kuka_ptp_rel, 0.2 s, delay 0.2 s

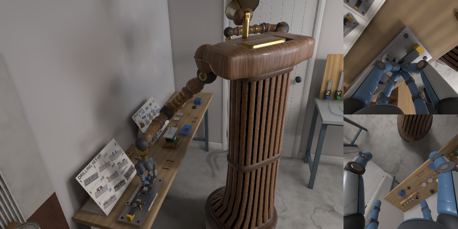R joints 62 104 -77 131 109 -90 25, 498 -230 531, 0 0 -100, 71 71 -1, 195, tips 0 -110 179, 109 0 179, 0 109 179, -109 0 179. L joints 30 45 99 106 -45 -94 -1, 42 732 84, -1 0 -100, 73 -68 0, 9, tips 0 15 177, 14 -1 176, -1 -14 176, -14 0 176. Torso joints 526. Base. Camera -1193 1048 1195, 82 -35 -46, -43 -90 -8

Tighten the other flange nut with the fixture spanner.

R: PTP_REL {A1 -0.02, A2 0.04, A3 0.05, A4 -0.05, A5 0.06, A6 -0.04, A7 -0.01}
L: PTP_REL {A1 -0.53, A2 -6.39, A3 -5.00, A4 0.09, A5 5.78, A6 -4.04, A7 -20.02}
L: GRIP(6.8)
L: SET_index({index_x -1.1, index_y 1.4, index_z -0.3})
L: SET_middle({middle_x 1.1, middle_y -0.5, middle_z 0.7})
